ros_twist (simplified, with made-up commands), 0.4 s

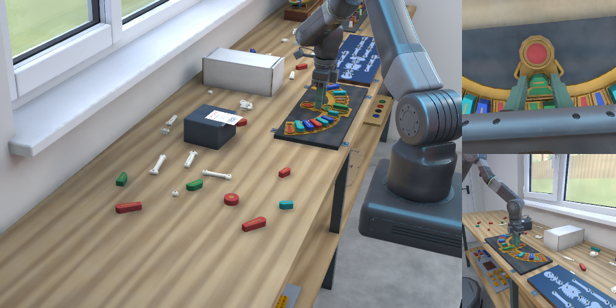R 408 -478 34, 1 1 -100, 0 -100 -1, 34. Base. Camera 35 1392 833, 30 -83 -47, -94 -35 3

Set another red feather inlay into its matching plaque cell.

twist: {linear: {x: 0.007, y: 0.007, z: 0.037}, angular: {x: 0.00, y: 0.00, z: 0.00}}
gripper: {position: 0.034}
cmd_vel: {linear: {x: 0.000, y: 0.000}, angular: {z: 0.000}}
